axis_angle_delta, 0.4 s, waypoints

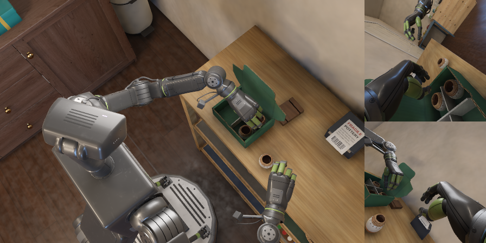R 441 -271 189, 69 35 -63, 46 46 76, 16, tips 15 31 124, 23 63 125, 6 63 125, -10 40 66, -21 39 60. L 512 -69 103, 30 -37 -88, 13 93 -35, 16, tips 15 -32 124, 23 -63 125, 6 -63 125, -10 -41 65, -22 -39 58. Base. Camera 129 -442 1450, 13 37 -92, 78 -61 -14

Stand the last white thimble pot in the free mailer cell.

right position: 0.0 0.0 0.0; gripper: 1.7; thumb: 0.0 0.0 0.0; index: 0.0 0.0 0.0; ring: 0.0 0.0 0.0; little: 0.0 0.0 0.0
left position: -4.2 -12.1 -0.6; rotation: -0.56 0.07 0.83 9.5; gripper: 1.6; thumb: 0.0 0.1 0.0; middle: 0.0 0.0 0.0; ring: 0.0 0.1 0.1; little: 0.1 0.0 0.1
base: 0.0 0.0 0.0
